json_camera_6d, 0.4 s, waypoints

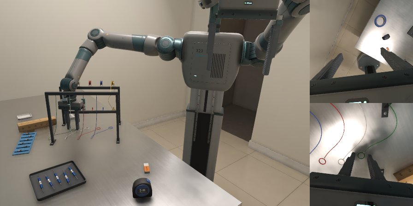R -479 143 1315, -3 94 34, -100 -6 8, 42. L 212 -92 580, -3 94 34, -97 -12 23, 128. Base. Camera 617, 3 -94 -34
{"right": {"position": [-0.479, 0.143, 1.315], "rotation": [-0.095, 0.337, -0.937, -0.995, -0.061, 0.079], "gripper": 0.042}, "left": {"position": [0.212, -0.092, 0.580], "rotation": [-0.257, 0.323, -0.911, -0.966, -0.117, 0.231], "gripper": 0.128}, "base": [0.000, 0.000, 0.000]}

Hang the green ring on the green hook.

{"right": {"position": [-0.478, 0.153, 1.318], "rotation": [-0.093, 0.335, -0.938, -0.995, -0.060, 0.077], "gripper": 0.042}, "left": {"position": [0.212, -0.092, 0.580], "rotation": [-0.257, 0.322, -0.911, -0.966, -0.118, 0.231], "gripper": 0.128}, "base": [0.000, 0.000, 0.001]}
